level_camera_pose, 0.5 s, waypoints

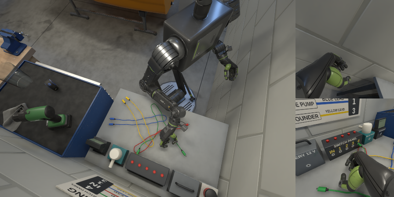R 71 890 58, 25 77 -59, -93 2 -37, 15, tips 17 26 106, 17 68 108, 6 44 74, -10 40 66, -21 39 60. L 505 874 496, -13 45 -89, -98 -18 5, 27, tips 15 -26 124, 21 -68 126, 4 -68 126, -12 -68 122, -28 -71 109. Base. Camera 954, -7 92 38, 100 7 0
R518723265525577441407502463015t500500500i500500500m500500500r500500500l500500500 L626718374487545411402482505027t500500500i500500500m500500500r500500500l500500500 B500500500

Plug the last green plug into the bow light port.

R533725264534577446416500446015m500500499 L626718374487544411402482505027i500499500m500501500l500501500
